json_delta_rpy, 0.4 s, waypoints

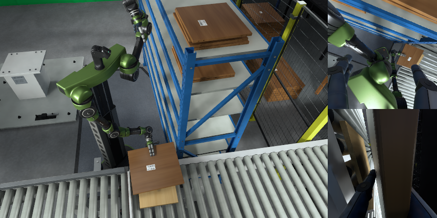R 461 0 100, 74 -66 16, -15 7 99, 12, tips 0 -21 157, 12 8 155, -12 8 155. L 134 331 965, 7 10 -99, 88 -47 1, 126, tips 0 75 145, 12 -74 147, -12 -74 147. Camera 1127 -740 1864, -38 52 -76, 81 59 0

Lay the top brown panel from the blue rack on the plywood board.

{"right": {"position": {"x": 10.1, "y": 0.9, "z": -29.9}, "rotation": {"roll": 4.1, "pitch": 4.5, "yaw": -0.9}, "grip": 0.00, "thumb": {"thumb_x": 0.0, "thumb_y": 79.5, "thumb_z": -49.3}, "index": {"index_x": 0.0, "index_y": -26.0, "index_z": -11.0}, "middle": {"middle_x": 0.0, "middle_y": -24.0, "middle_z": -9.0}}, "left": {"position": {"x": -2.7, "y": -1.0, "z": 0.4}}}
